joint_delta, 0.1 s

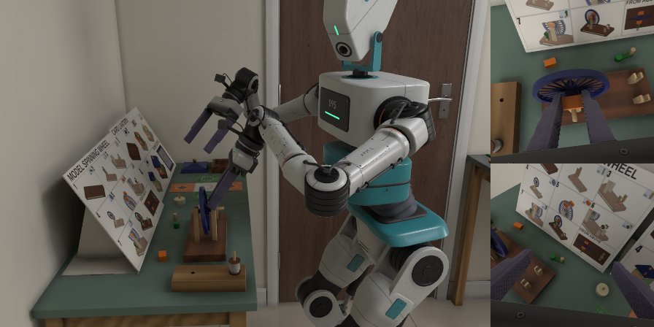R joints 53 44 -31 129 -126 96 36, 514 -174 994, 67 24 -71, 34 -94 0, 128. L joints 71 29 -68 117 49 -96 -114, 507 67 897, 52 -10 -85, -18 -98 0, 30. Torso joints 287. Base. Camera 646 1153 1354, -20 -93 -31, -98 21 -2

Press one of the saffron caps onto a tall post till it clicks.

R499500500500500499500500 L496501497500494505500470 B500500500
